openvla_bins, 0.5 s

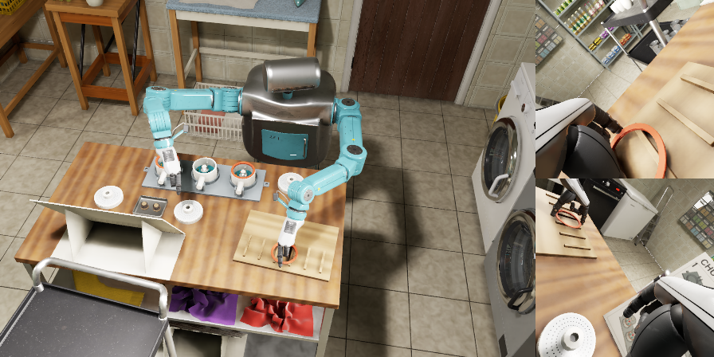R -319 16 1742, -2 70 72, 30 69 -66, 47, tips 15 4 125, 15 89 125, 6 43 75. L 57 249 1698, -3 70 72, 30 -68 67, 59, tips 15 3 125, 15 -98 126, 6 -44 69. Base. Camera 1418, 2 -70 -72

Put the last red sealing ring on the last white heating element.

128 128 128 128 128 128 124 128 128 128 128 128 128 128 128 128 125 89 133 128 128 128 119 128 128 128 128 128 128 128 128 125 128 128 128
